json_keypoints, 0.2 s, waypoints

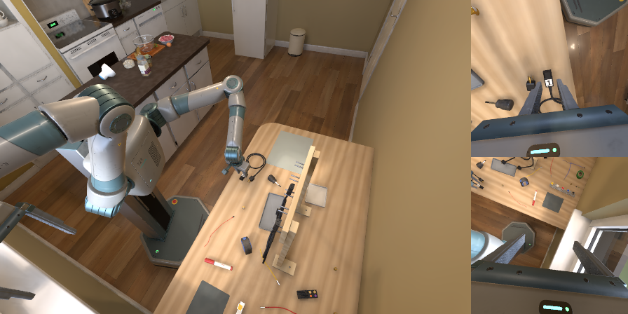R 179 -478 570, 20 -1 -98, -5 -100 0, 128. L 528 162 41, 11 23 -97, -90 44 0, 39. Base. Camera 656 -529 1072, -14 61 -78, 99 14 -7
{"right": {"points": [154.0, -476.6, 687.5, 182.5, -403.8, 570.2, 174.6, -551.6, 569.9]}, "left": {"points": [514.8, 133.9, 156.7, 501.4, 175.1, 40.9, 554.8, 149.1, 40.7]}, "base": [0.0, 0.0, 0.000]}

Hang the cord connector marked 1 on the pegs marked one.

{"right": {"points": [153.3, -476.7, 687.6, 182.0, -403.7, 570.5, 174.1, -551.5, 570.0]}, "left": {"points": [513.7, 134.0, 133.8, 500.8, 174.6, 17.8, 554.3, 148.9, 18.0]}, "base": [0.1, 0.1, 0.001]}
